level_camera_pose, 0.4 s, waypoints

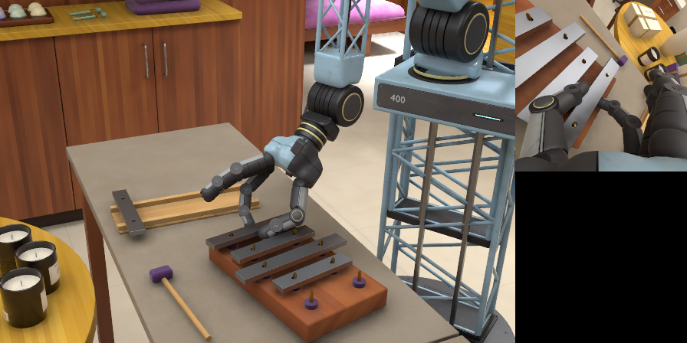R -7 602 1071, -57 63 -53, -82 -42 38, 101, tips 0 -34 175, 30 90 178, 0 90 178, -30 3 173. Camera 682, 0 43 90, 100 0 0
R498651518443563447418458538101t500500500i500500500m500500500r500500500

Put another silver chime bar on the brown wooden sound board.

R498650518443562447418458538103t500498501r500516506
